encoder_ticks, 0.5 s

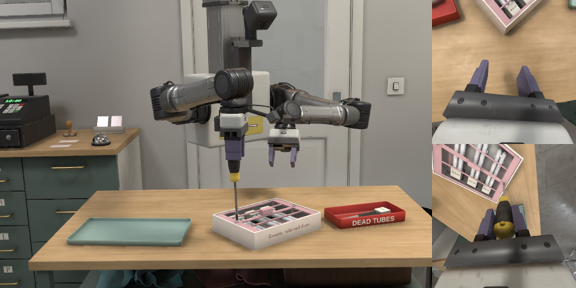R joints 102 39 -90 46 -89 103 -36, 662 -436 225, 0 0 -100, 68 -73 0, 31. L joints 84 11 -84 108 -124 69 50, 483 -132 126, 42 -49 -76, -76 -65 0, 56. Torso joints 253. Base. Camera 1675 -1148 496, -82 53 -19, 55 84 -3
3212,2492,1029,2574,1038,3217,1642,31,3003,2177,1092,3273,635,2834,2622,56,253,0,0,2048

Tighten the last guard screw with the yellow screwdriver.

3209,2493,1038,2576,1029,3218,942,21,3003,2177,1092,3273,635,2834,2622,56,253,0,0,2048
